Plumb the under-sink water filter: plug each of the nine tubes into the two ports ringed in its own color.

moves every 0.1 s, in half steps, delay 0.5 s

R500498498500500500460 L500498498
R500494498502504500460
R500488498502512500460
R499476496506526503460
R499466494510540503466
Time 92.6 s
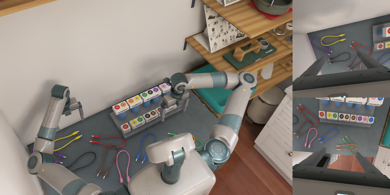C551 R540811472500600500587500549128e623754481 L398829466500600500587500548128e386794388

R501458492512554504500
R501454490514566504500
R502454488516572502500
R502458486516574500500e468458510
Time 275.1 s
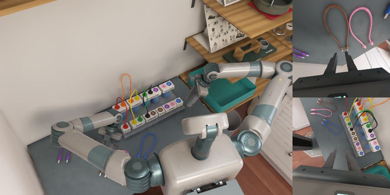C551 R563813495470595499497500600040e667739486 L444871433477577440593500464031e405782420

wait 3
L497506490
L494514481
L490528468
R498498498 L487536460
L485546458
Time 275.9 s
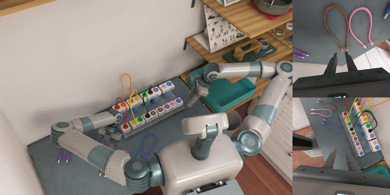C551 R563813496470595499497500600040e668739486 L444871433477577440593500464031e405782420

L485550458
L488550468500502500500
L493544477
L496532487
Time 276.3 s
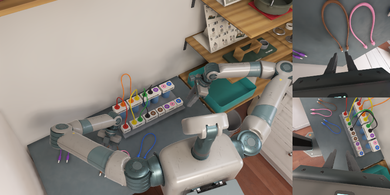C551 R563813496470595499497500600040e668739486 L442876429477577440593500464031e404784417

L499522492
hold
L502504498
hold
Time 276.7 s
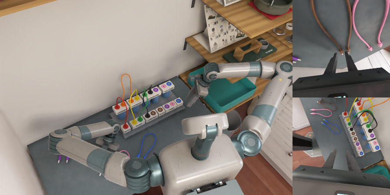C551 R563813496470595499497500600040e668739486 L440885423477577440593500464031e403789413

L500500498500500500469
hold
hold
hold
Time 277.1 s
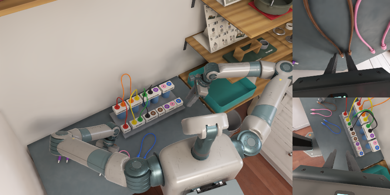C551 R563813496470595499497500600040e667739486 L440888422477577440593500463031e404790413

R500498498
hold
hold
L500490498
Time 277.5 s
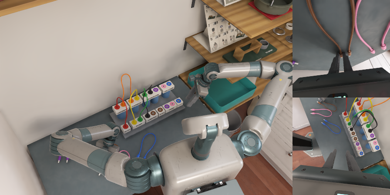C551 R563813496470595499497500600040e667739486 L440888422477577440593500464013e404790413

L500478500
L502458500
L503438504e490464501
L505416509e488450502
L508400515
L511390524
L514388532e502424529
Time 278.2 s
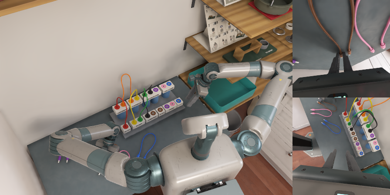C551 R563813496470595499497500600040e668739486 L440885422477577440593500463013e403789413

L515390538e511416540
L518392545e520406549
L521398551e522416547
L523400556500500500500e528412546
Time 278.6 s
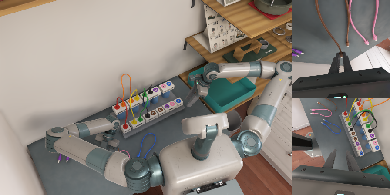C551 R563813496470595499497500600040e668739486 L441868425477577441593500463013e401779413

L525402556506502497500e527412536
L523400556515506494500e518416517
L522400549523510491500e503428492
L518400545528514488500e493434475
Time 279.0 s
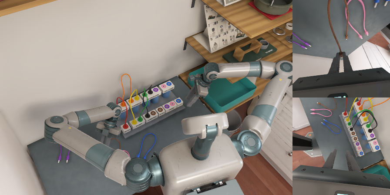C551 R563813496470595499497500600040e667739486 L444848433477577440593500463013e403763420

L514400534532516484500
L513400526535518482500
L521402511537518481500
L534412499537520479500
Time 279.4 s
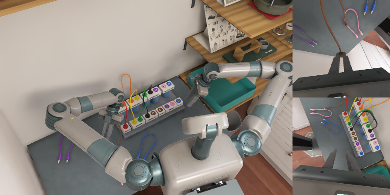C551 R563813496470595499497500600040e668739486 L449831444477582447592500460013e406748423

L558436488538520475500
L581460483536522473500
L597486487536522471500
L605500496536524469500
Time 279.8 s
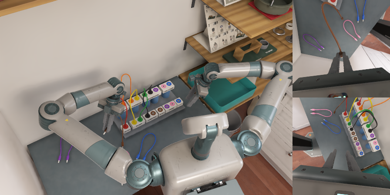C551 R563813496470595499497500600040e668739486 L452813450482593469587501451013e402737413

L607510514537524467500
L607510528535524466500
L603510542533526464500
L602508552531526464500
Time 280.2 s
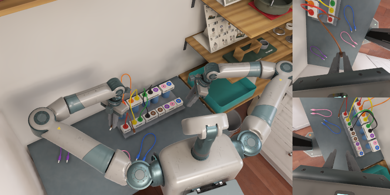C551 R563813496470595499497500600040e668739486 L464804448494600494579501439013e398735404

L601508560529526464500
L599506562527526463500
R504502497 L598506566525526465500e506552533
R511506495 L596506567523524467500
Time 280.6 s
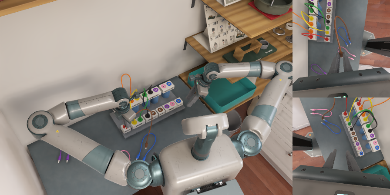C551 R563813496470595499497500600040e668739486 L483805452515598515569501428013e397739404

R519512492501498504500 L598506570520524468500
R529518492503498506500 L596506569518522468500
R540526489505496509500 L595506571516522470500
R548532488506496513500 L595506571514520472500e538554562
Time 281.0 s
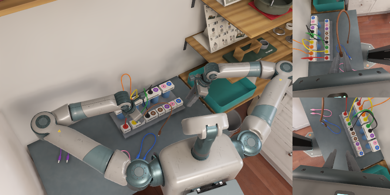C551 R563813496470595499497500600040e668739486 L501807463539588526556500417013e398748410

R552538487508494515500 L593506573511518475500
R556542485508494517500 L593506575509516477500
R556544485510492519500 L587508572507514481500
R554546485509492521500 L580508567506510487500
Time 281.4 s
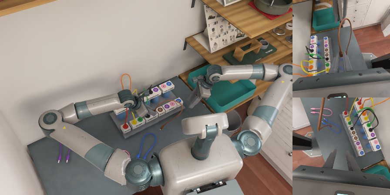C551 R568816495467594501495498600040e674743482 L518807476559576528543500410013e403758419

R549546482510492519500 L567506555503504492500
R543546482508492517500 L553504543
R533544482506492515500 L536502529
R522542485505494511500 L522500519
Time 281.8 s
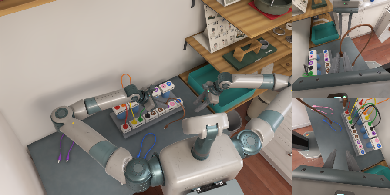C551 R578824493457590504492492599040e689753470 L535808489572565525532500405013e412766432

R506534487503496508500
R493526489503498506500 L502500502
R487518490
R487510492
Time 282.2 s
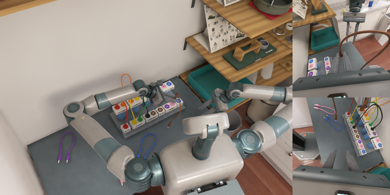C551 R586833490446584505488486598040e700760455 L546809498574563524530500405013e421770441

hold
hold
hold
hold
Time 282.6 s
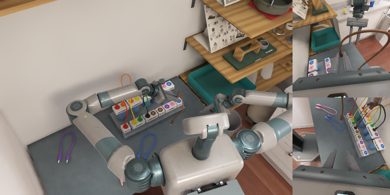C551 R586839488442581506487484598040e701762453 L547810500574562524531500405013e422770442

hold
R496496497
L497498496
hold
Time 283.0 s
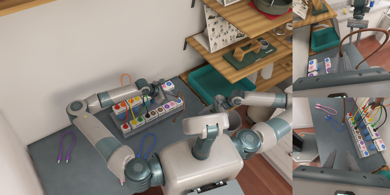C551 R585839488442581506487484598040e701763453 L547810500574562524531500405013e422770443

hold
hold
hold
hold
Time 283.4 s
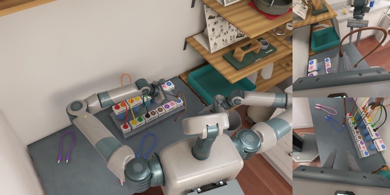C551 R585839488442581506487484598040e701763454 L547810500574562524531500405013e422770442

hold
hold
hold
hold
